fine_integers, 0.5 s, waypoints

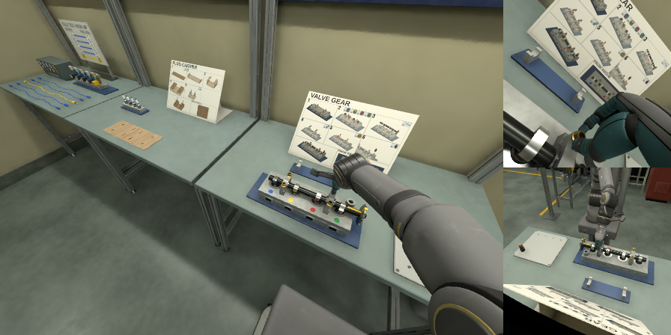R 478 140 107, -2 1 -100, 99 -13 -2, 1, tips 12 30 104, 14 51 106, 6 37 53. Base. Camera 10 199 596, 62 35 -71, 49 -87 0
47794,14042,10703,-23509,-20573,154,121,1227,3023,10424,1399,5088,10557,572,3721,5315,0,0,0

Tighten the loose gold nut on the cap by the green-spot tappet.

47964,14119,10742,-31022,-5053,6,0,1610,4226,10022,1552,3803,10116,569,3718,5307,-3,27,5
